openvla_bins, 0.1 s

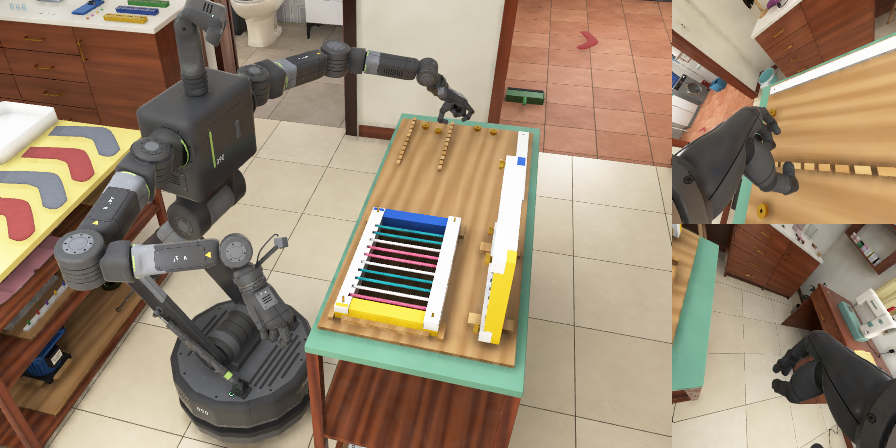R -120 247 1341, 4 78 62, 65 45 -61, 9, tips 15 29 125, 24 51 126, 7 55 125, -10 43 56, -21 41 51. L 406 -344 2111, 3 78 62, -98 14 -13, 30, tips 16 -16 107, 16 -78 107, 6 -44 75, -10 -40 66, -21 -39 60. Base. Camera 1171, -3 -78 -63

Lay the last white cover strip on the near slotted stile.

128 128 128 128 128 128 24 128 128 128 128 128 128 128 128 128 128 128 128 128 128 128 128 128 128 128 128 128 81 128 128 128 128 128 128 128 128 128 128 128 128 128 128 128 121 151 118
